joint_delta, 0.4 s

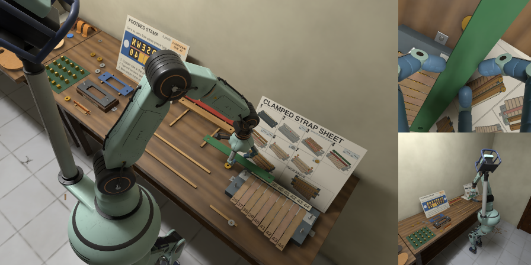R joints 30 21 112 8 39 -36, 378 -219 929, 2 1 -100, 100 0 2, 40, tips 0 -32 134, 22 14 132, -22 14 132. Torso joints 268. Base. Camera -245 -525 1954, 48 39 -79, 63 -77 0

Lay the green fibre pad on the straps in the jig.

R620566395500547391496t500503499i499498499m501498499 B500500500
